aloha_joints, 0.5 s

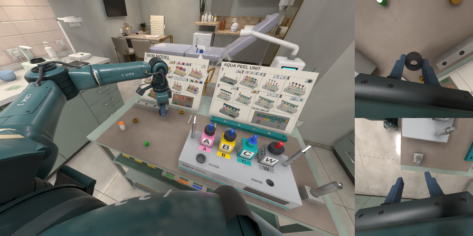R joints 121 79 -102 119 -76 103 112, 350 -353 225, 0 0 -100, 94 33 0, 49. L joints 91 49 -93 93 -89 88 -9, 498 256 108, 0 0 -100, 80 60 0, 37. Torso joints 406. Base. Camera 107 30 479, 68 26 -68, 36 -93 0
[1.596, 0.856, -1.620, 1.626, -1.559, 1.542, -0.161, 0.34, 2.119, 1.381, -1.778, 2.083, -1.318, 1.806, 1.951, 0.45, 0.406, 0.000, 0.000, 0.000]

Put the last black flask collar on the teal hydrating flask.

[1.684, 0.617, -1.562, 1.692, -1.471, 1.635, 0.764, 0.26, 2.119, 1.382, -1.778, 2.083, -1.318, 1.806, 1.951, 0.45, 0.406, 0.000, 0.000, 0.000]
